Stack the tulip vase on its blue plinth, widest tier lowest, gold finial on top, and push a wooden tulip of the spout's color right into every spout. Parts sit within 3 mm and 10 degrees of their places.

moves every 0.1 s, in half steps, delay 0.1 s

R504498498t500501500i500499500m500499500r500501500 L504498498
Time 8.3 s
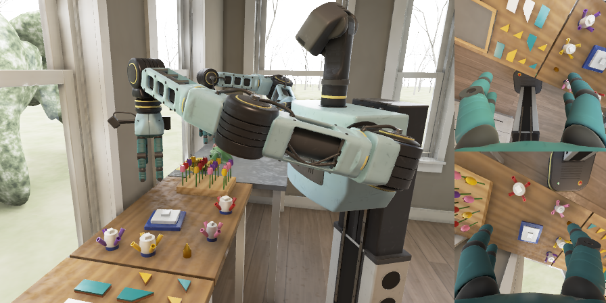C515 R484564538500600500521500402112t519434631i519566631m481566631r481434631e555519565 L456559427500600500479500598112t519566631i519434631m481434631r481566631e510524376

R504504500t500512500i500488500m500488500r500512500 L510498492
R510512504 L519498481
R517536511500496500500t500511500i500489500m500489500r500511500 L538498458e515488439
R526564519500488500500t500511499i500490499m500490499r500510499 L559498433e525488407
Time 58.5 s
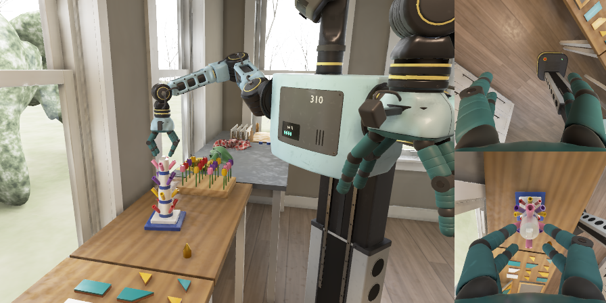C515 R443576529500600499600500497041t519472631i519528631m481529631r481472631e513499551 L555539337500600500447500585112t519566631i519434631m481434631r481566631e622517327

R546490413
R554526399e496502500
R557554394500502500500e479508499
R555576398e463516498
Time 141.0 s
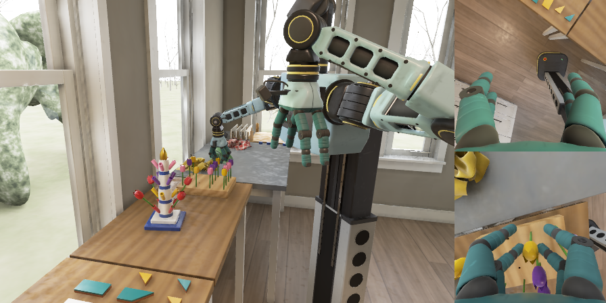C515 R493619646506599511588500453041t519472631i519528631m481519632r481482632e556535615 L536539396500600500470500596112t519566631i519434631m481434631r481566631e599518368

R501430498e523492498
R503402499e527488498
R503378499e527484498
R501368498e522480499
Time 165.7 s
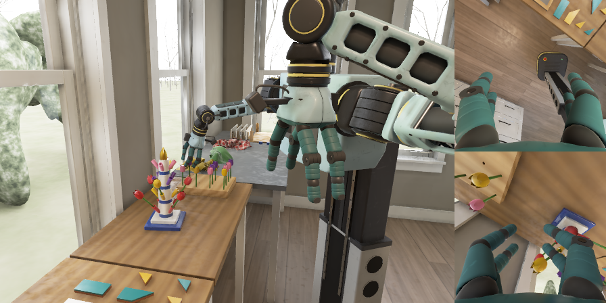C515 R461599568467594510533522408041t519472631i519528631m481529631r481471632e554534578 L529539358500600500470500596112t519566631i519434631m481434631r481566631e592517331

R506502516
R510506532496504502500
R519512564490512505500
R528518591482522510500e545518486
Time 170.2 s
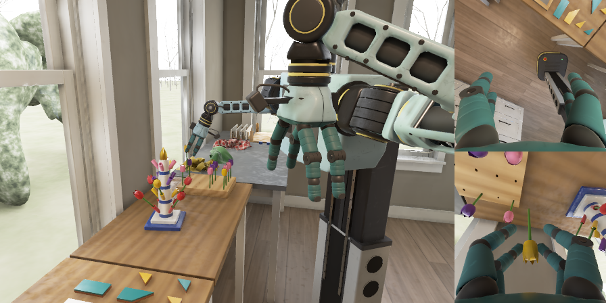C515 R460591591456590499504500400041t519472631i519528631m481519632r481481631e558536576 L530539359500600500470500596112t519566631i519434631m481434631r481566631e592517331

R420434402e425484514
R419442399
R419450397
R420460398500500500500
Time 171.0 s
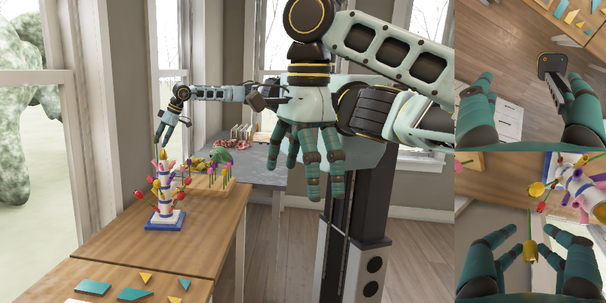C515 R433574558461592499502499400041t519472631i519528631m481519632r481481631e528526578 L529539359500600500471500596112t519566631i519434631m481434631r481566631e592517331

R446496428502512456500
R446502428503514454500
R448510429503514454500e363458399
R451518429504514456500
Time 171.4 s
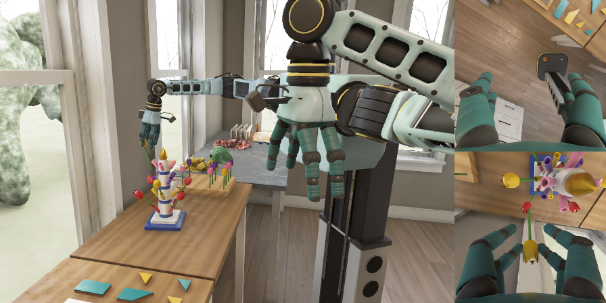C515 R423574546485599501495500400041t519472631i519528631m481519632r481481631e504517569 L529539359500600500471500596112t519566631i519434631m481434631r481566631e592517331

R456528434504512456500
R464540442505512458500
R477550455505510465500
R488554466504508474500
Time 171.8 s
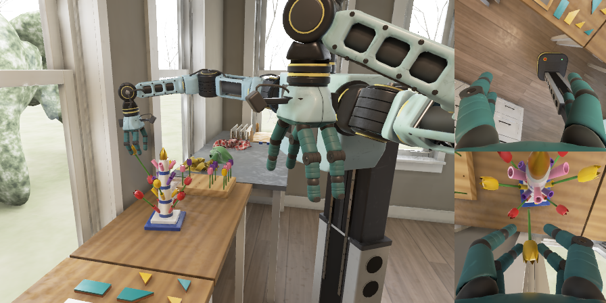C515 R415578535513599503488505401041t519472631i519528631m481519632r481481631e483515547 L529539359500600500470500596112t519566631i519434631m481434631r481566631e593517332

R499548483504506486500
R506538494503502492500
R509524501
R506512502500500500500
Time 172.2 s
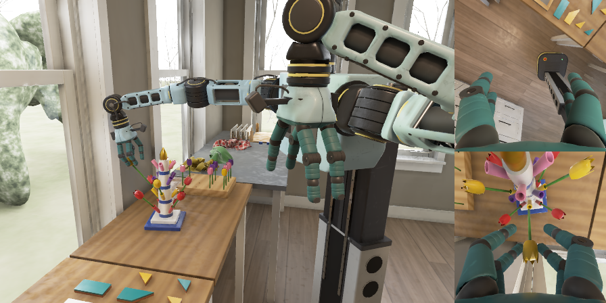C515 R414587530526597504485509401041t519472631i519528631m481519632r481481631e476522531 L529539359500600500470500596112t519566631i519434631m481434631r481566631e593517332

R504504500
hold
hold
hold
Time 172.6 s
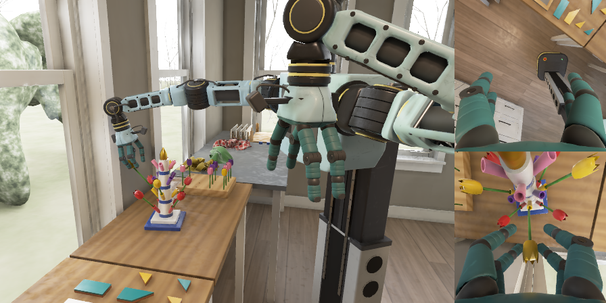C515 R414589530526596504485509401041t519472631i519528631m481519632r481481631e476523531 L529539359500600500470500596112t519566631i519434631m481434631r481566631e593517332

hold
hold
hold
R506498502
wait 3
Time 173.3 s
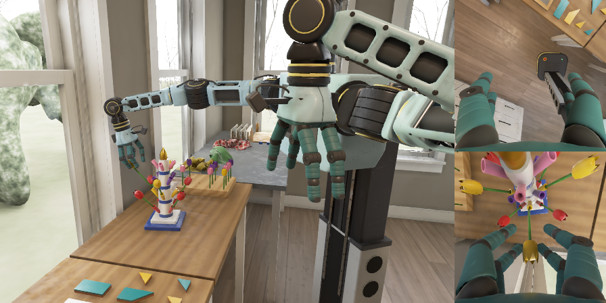C515 R415589530526597505485509401041t519472631i519528631m481519632r481481631e476523532 L529539359500600500470500596112t519566631i519434631m481434631r481566631e593517332

hold
R505500503497502501500
R507504504496504502500
R511510505496504502500
R515516502
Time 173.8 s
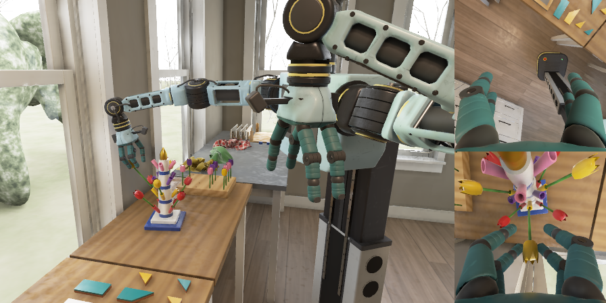C515 R415589531526597503484508402041t519472631i519528631m481519632r481481631e477523533 L529539359500600500470500596112t519566631i519434631m481434631r481566631e593517332

R523524501
R526528500
R526528500
R523524501
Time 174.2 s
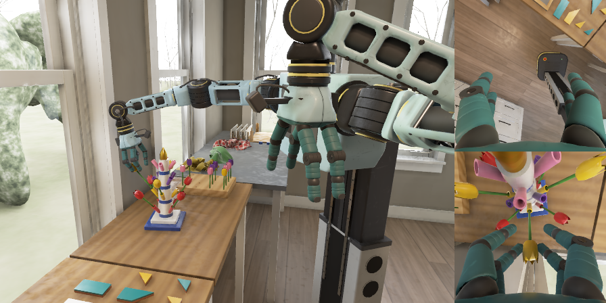C515 R418593531525597502483507402041t519472631i519528631m481519632r481481631e479523538 L529539359500600500470500596112t519566631i519434631m481434631r481566631e593517332

R519518500
R513512501
hold
hold
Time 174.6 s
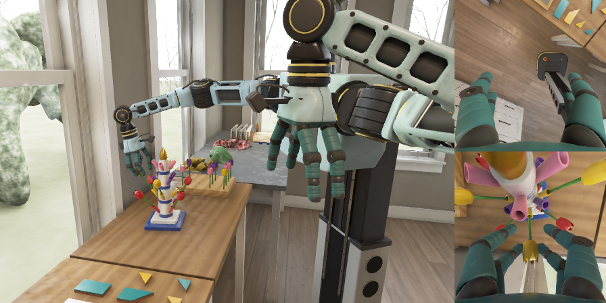C515 R421596531525597502483507402041t519472631i519528631m481519632r481481631e480523542 L529539359500600500470500596112t519566631i519434631m481434631r481566631e593517332

R504500500
hold
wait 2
Rm500513500r500487500
Rm500512500r500488500
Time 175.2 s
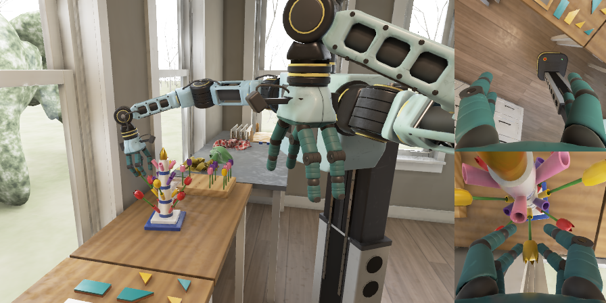C515 R421597531525597502483506402041t519472631i519528631m481519632r481481631e480523542 L529539359500600500470500596112t519566631i519434631m481434631r481566631e593517332

Rm500512499r500488499
Rm500507499
Rm500501500r500499500
Rm500498500r500502500
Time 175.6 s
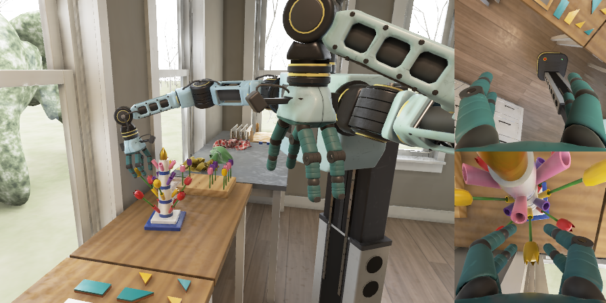C515 R421597531525597502483507402041t519472631i519528631m481530631r481470631e481523542 L529539359500600500470500596112t519566631i519434631m481434631r481566631e593517332

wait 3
R498484499
R496466500
R488434500
R486412503497498501500
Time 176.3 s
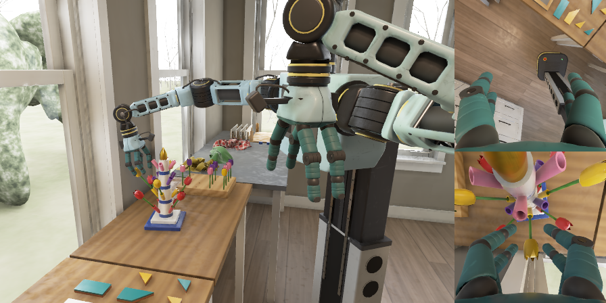C515 R420594531525597502483507402041t519472631i519528631m481529631r481471631e480523542 L529539359500600500470500596112t519566631i519434631m481434631r481566631e593517332

R501398517496492502500
R523402536493486503500
R552418556490476505500
R574438570487466506500
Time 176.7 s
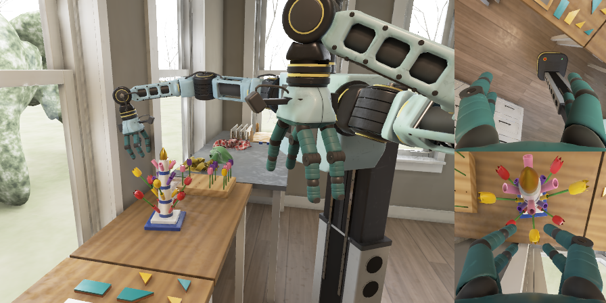C515 R421577534523597501488504401041t519472631i519528631m481529631r481471631e482517545 L529539359500600500470500596112t519566631i519434631m481434631r481566631e593517332

R587460579483458508500
R592476579483456508500
R595490579483454508500
R594500576485454509500
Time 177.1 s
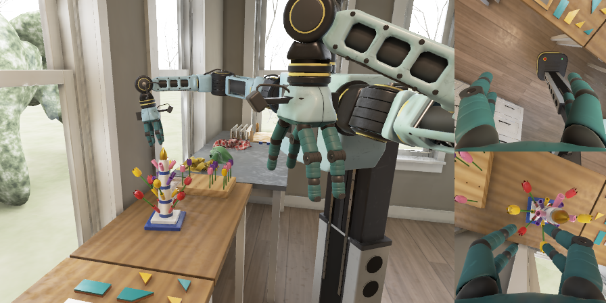C515 R434570547518598497512494401041t519472631i519528631m481529631r481471631e497515563 L530539359500600500470500596112t519566631i519434631m481434631r481566631e593517332

R596508577485454509500
R596514577485454512500
R597520575485454512500e613548538
R595524574487454513500e609550529
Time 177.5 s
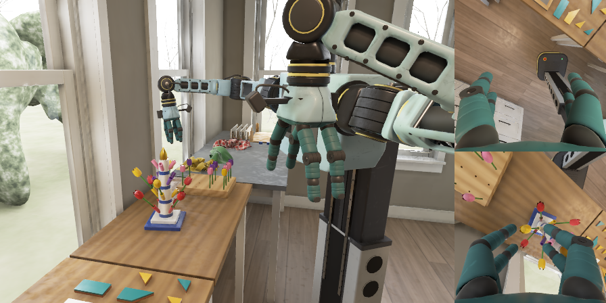C515 R450572560512599492539488409041t519472631i519528631m481529631r481471631e516521575 L529539359500600500470500596112t519566631i519434631m481434631r481566631e593517331

R592530572488454511500e607550518
R592536572488454511500e603546509
R591538569490456512500
R591542569490456515500
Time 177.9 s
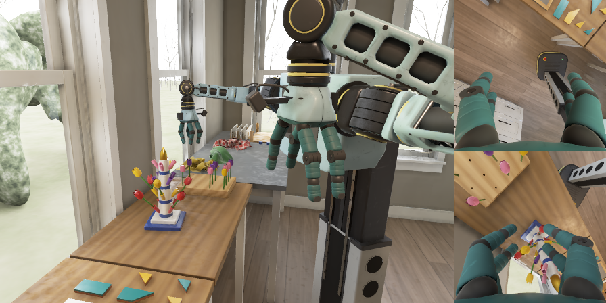C515 R465577573507599487563485424041t519472631i519528631m481529631r481471631e535529579 L529539359500600500470500596112t519566631i519434631m481434631r481566631e592517331

R589546568490456515500
R588550567492454516500e583530484
R584552565492454516500e576528481
R583558564494454517500e568526479
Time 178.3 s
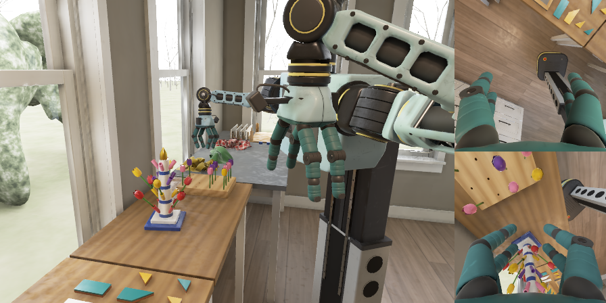C515 R480585584501598482582489444041t519472631i519528631m481529631r481471631e552535578 L530539359500600500470500596112t519566631i519434631m481434631r481566631e592517331

R581564563494456517500e561520479
R579572562494458517500e552520478
R575584557496464514500e539522480
R567594552499472513500e525526483
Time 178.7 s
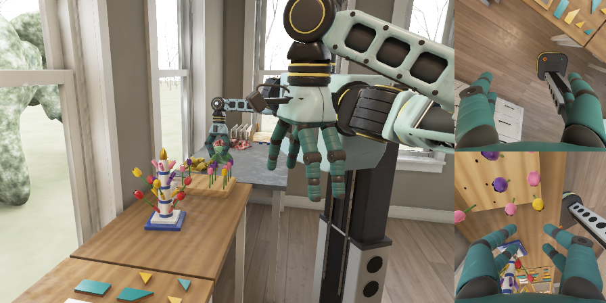C515 R494597595496597477595496468041t519472631i519528631m481529631r481471631e563539574 L530539359500600500470500596112t519566631i519434631m481434631r481566631e592517331

R548598537500482507500e510526488
R526594519e498526492
R510578506e489524495
R502562501
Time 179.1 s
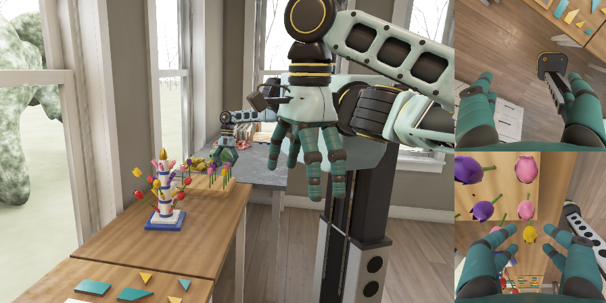C515 R501613601495597475597500478041t519472631i519528631m481529631r481471631e565544572 L530539359500600500470500596112t519566631i519434631m481434631r481566631e592518331

R500542500
R500526500
hold
hold
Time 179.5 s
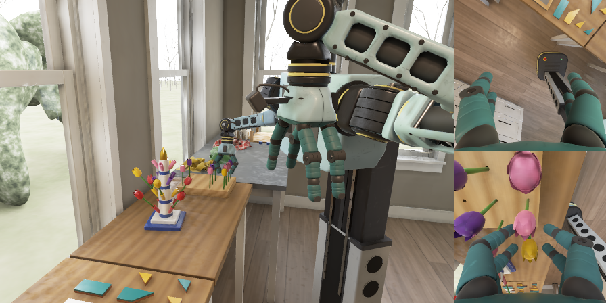C515 R501621601495597476597500478041t519472631i519528631m481529631r481471631e563546571 L530539359500600500470500596112t519566631i519434631m481434631r481566631e592517331

R501500498
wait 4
R499500497
hold
hold
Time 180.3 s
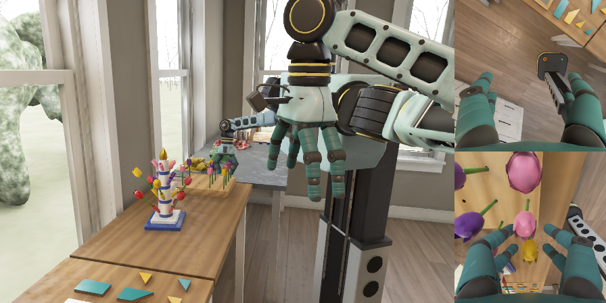C515 R501621601495597476597500478041t519472631i519528631m481529631r481471631e563546571 L530539359500600500470500596112t519566631i519434631m481434631r481566631e592517331

hold
R500498500m500492500r500508500
Rm500488500r500511500
Rr500511500
hold
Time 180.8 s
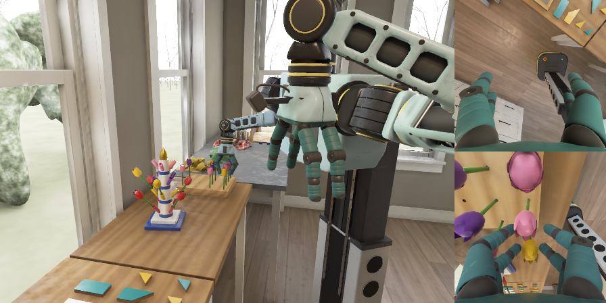C515 R501621601495597476597500478041t519472631i519528631m481521631r481479631e563546571 L530539359500600500470500596112t519566631i519434631m481434631r481566631e592517331

Rm500496500r500505500
Rm500493499r500507500
Rm500490498r500510499
Rm500488497r500512498
Rm500486496r500514496
Rm500485494r500515494
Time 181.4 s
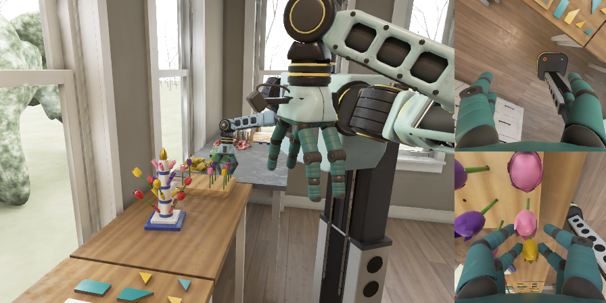C515 R501621601495597476597500478041t519472631i519528631m481519632r481481633e563546571 L530539359500600500470500596112t519566631i519434631m481434631r481566631e592517331

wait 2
R501486498
R501468498
R501440498
R499422497e515480502
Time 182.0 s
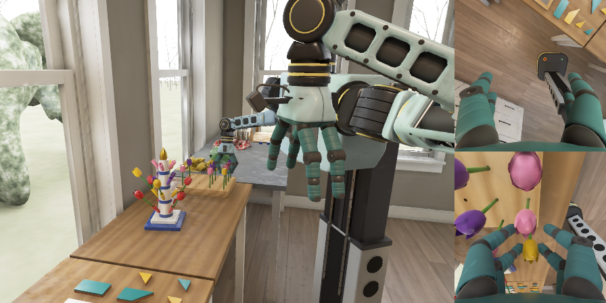C515 R501619601495597476597500478041t519472631i519528631m481519632r481482632e564545571 L530539359500600500470500596112t519566631i519434631m481434631r481566631e592517331

R496420483501498506500e524478499
R493430467500494512500e534472495
R484446443500490519500e542460493
R478462427501488522500e542452493
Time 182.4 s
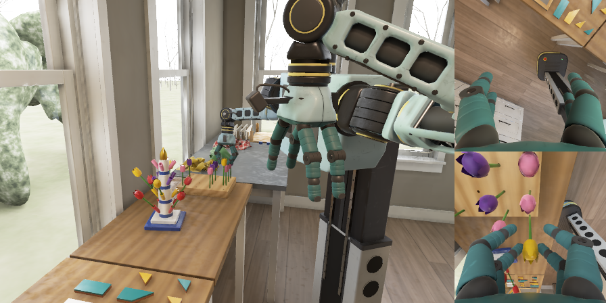C515 R500607599492597477598503479041t519472631i519528631m481519632r481482632e568541571 L530539359500600500470500596112t519566631i519434631m481434631r481566631e592517331

R479480425501490522500e538454493
R481492436499492516500e527460495
R487500456498496511500e515470498
R493502474e503478502
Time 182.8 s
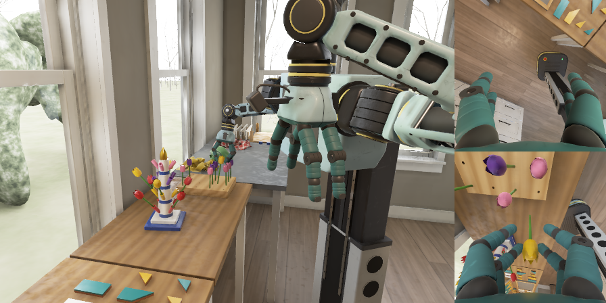C515 R497602587483596478598514485041t519472631i519528631m481519632r481482632e575533570 L530539359500600500470500596112t519566631i519434631m481434631r481566631e592517331

Re502488501
hold
hold
hold
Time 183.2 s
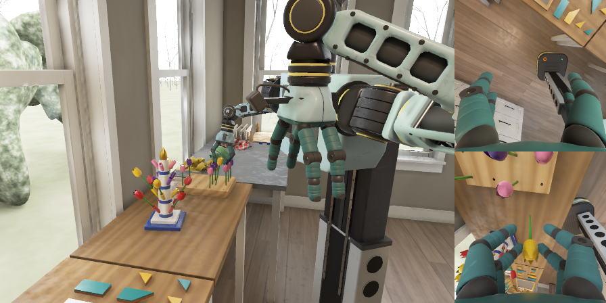C515 R496602584481595477598516485041t519472631i519528631m481519632r481482632e575531571 L530539359500600500470500596112t519566631i519434631m481434631r481566631e592517331

hold
R501496498 L501496498
R500482500e500480500 L501482498e500482500
R500464500e500462500 L500464500e500464500
R500446500e500446500 L500448500e498448499
R501442498e500444500 L502442501e498444499
